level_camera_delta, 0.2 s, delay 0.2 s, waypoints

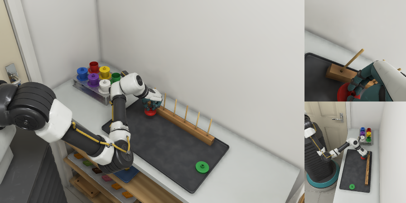R 36 894 935, 0 100 0, 84 0 54, 7, tips 15 36 124, 24 57 125, 6 58 125, -10 40 59, -21 39 53. Base. Camera 1815, 3 67 74, 100 -5 0

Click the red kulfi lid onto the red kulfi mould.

R460419538499474501493t501511497i499495498m500496498r500501499l500501499 B500500500
